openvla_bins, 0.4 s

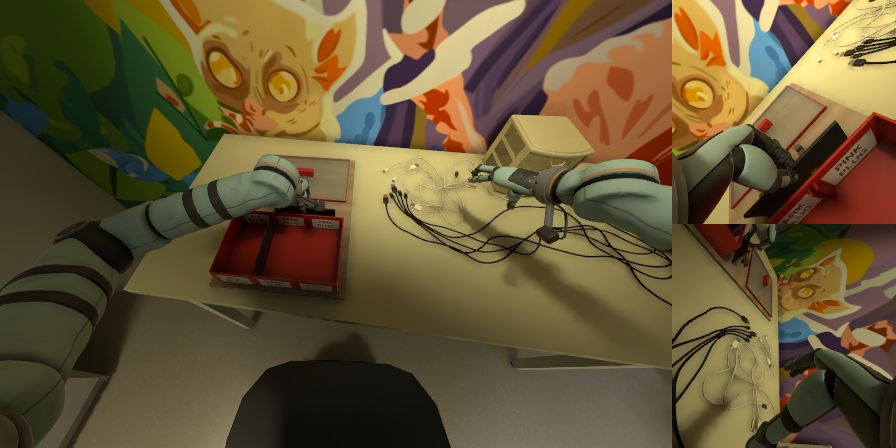R 350 -73 513, 22 16 96, -68 -68 27, 81, tips 13 -10 103, 18 89 104, 3 90 105. L -83 -43 588, 0 59 80, -11 80 -59, 0, tips 12 -34 105, 19 -45 105, 4 -46 106. Base. Head 2 44. Camera 532, -1 -55 -84

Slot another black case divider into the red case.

128 128 128 128 128 128 255 128 128 128 128 128 128 128 128 128 128 107 93 130 142 147 0 128 128 128 128 128 128 128 128 128 128 128 128 128 128
